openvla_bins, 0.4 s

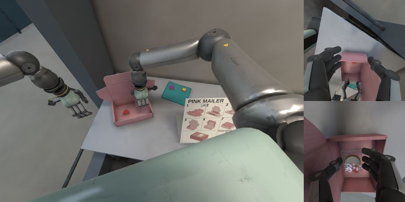R -64 1 746, -1 51 86, 30 82 -49, 48, tips 0 -39 145, 23 26 146, 0 27 146, -23 27 146. L -359 36 629, 17 51 84, -29 -79 54, 67, tips 0 44 145, 23 -41 147, 0 -41 147, -23 -41 147. Base. Head -17 56. Camera 733, 0 -55 -83

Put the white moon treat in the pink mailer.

121 154 171 129 129 130 67 128 128 128 128 128 128 128 128 128 128 128 128 128 128 128 128 128 128 137 128 128 128 128 128 128 128 128 128 128 128 128 128 128 128 128 128
